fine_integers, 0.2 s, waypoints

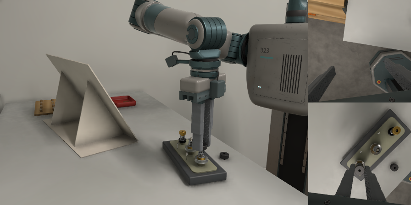R 569 58 86, 0 0 -100, -98 -19 0, 25. L 445 372 197, 0 0 -100, 0 -100 0, 128. Base. Camera 1051 489 361, -60 -76 -26, -79 62 -1
56917,5788,8623,24230,-19950,65,2466,44534,37239,19742,31398,11,-20,12800,0,0,0

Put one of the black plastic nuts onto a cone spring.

56730,5852,8629,27780,-14595,67,3966,44569,37228,19731,31397,11,-31,12800,3,6,-2
